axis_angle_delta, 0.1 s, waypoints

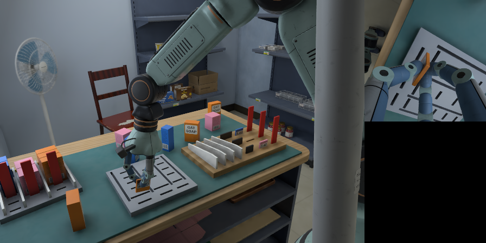R 361 296 953, 2 16 -99, 100 -6 1, 1, tips 0 -12 147, 6 4 146, -6 4 146. Base. Camera -195 536 1378, 76 -52 -40, -57 -82 -3

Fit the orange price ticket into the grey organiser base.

position: 0.0 0.3 -1.3; rotation: 0.97 -0.24 -0.02 0.4; gripper: 0.5; thumb: 0.0 1.8 -1.0; index: -1.4 -1.4 -1.1; middle: 1.3 -1.5 -1.2
base: 0.0 0.0 0.0
